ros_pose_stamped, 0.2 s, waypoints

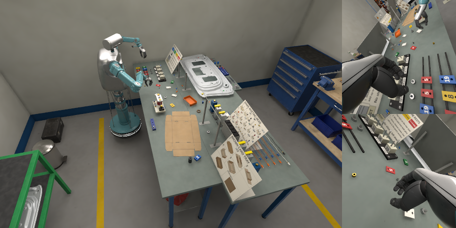R 392 -142 102, 0 0 -100, 94 35 -1, 19, tips 15 30 124, 24 64 126, 6 64 125. L 410 335 243, 0 -1 -100, -62 78 -1, 28, tips 15 -25 125, 24 -68 126, 6 -68 125. Base. Camera 167 -2107 1466, 18 70 -69, 97 -25 0
right_pose: {position: {x: 0.3915, y: -0.1416, z: 0.1021}, orientation: {x: -0.568, y: -0.823, z: 0.003, w: 0.001}}
right_gripper: {position: 0.0193}
right_thumb: {thumb_x: 0.0153, thumb_y: 0.0298, thumb_z: 0.1241}
right_index: {index_x: 0.0238, index_y: 0.0642, index_z: 0.1255}
right_middle: {middle_x: 0.0063, middle_y: 0.0640, middle_z: 0.1253}
left_pose: {position: {x: 0.4096, y: 0.3349, z: 0.2432}, orientation: {x: 0.330, y: -0.944, z: 0.007, w: 0.001}}
left_gripper: {position: 0.0277}
left_thumb: {thumb_x: 0.0153, thumb_y: -0.0253, thumb_z: 0.1246}
left_index: {index_x: 0.0239, index_y: -0.0679, index_z: 0.1255}
left_middle: {middle_x: 0.0064, middle_y: -0.0681, middle_z: 0.1250}
base: {forward: 0.0000, left: 0.0000, turn_left: 0.000}

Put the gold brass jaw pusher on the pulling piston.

right_pose: {position: {x: 0.3780, y: -0.0887, z: 0.0850}, orientation: {x: -0.521, y: -0.854, z: 0.003, w: 0.001}}
right_gripper: {position: 0.0195}
right_thumb: {thumb_x: 0.0154, thumb_y: 0.0295, thumb_z: 0.1242}
right_index: {index_x: 0.0243, index_y: 0.0640, index_z: 0.1249}
right_middle: {middle_x: 0.0062, middle_y: 0.0640, middle_z: 0.1250}
left_pose: {position: {x: 0.4095, y: 0.3351, z: 0.2429}, orientation: {x: 0.330, y: -0.944, z: 0.007, w: 0.001}}
left_gripper: {position: 0.0273}
left_thumb: {thumb_x: 0.0154, thumb_y: -0.0254, thumb_z: 0.1246}
left_index: {index_x: 0.0241, index_y: -0.0675, index_z: 0.1257}
left_middle: {middle_x: 0.0064, middle_y: -0.0681, middle_z: 0.1248}
